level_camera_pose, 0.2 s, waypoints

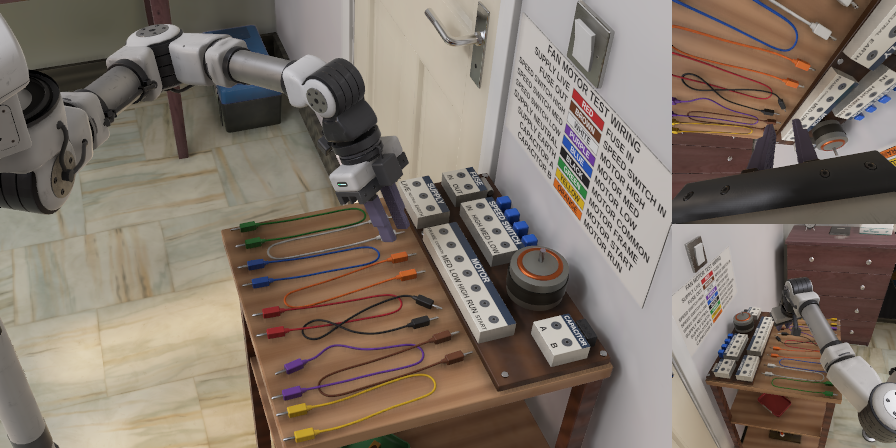R 79 861 932, 38 88 -28, 61 -1 80, 24. Base. Camera 1802, 0 68 74, 100 1 0
R520715483538588472561499580024 B500500500

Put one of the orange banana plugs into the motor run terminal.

R517718482555582484529499596024
